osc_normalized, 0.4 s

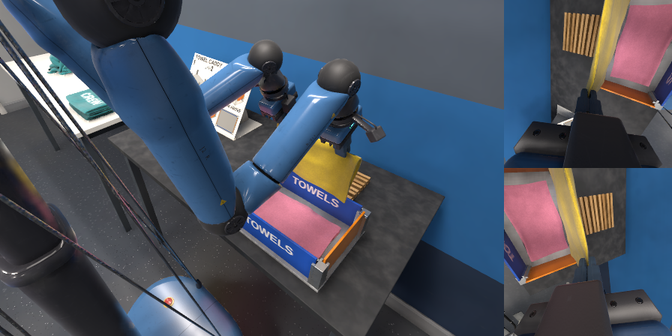R 502 -290 1095, 41 0 -91, 91 2 41, 6. L 499 -111 1096, 41 0 -91, -91 -1 -41, 4. Base. Camera -52 -523 1502, 55 54 -64, 70 -72 -1

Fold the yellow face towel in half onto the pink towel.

[0.000, 0.000, 0.000, 0.000, 0.000, 0.000, 0.85, 0.000, 0.000, 0.000, 0.000, 0.000, 0.000, 0.97, 0.000, -0.050, 0.000]
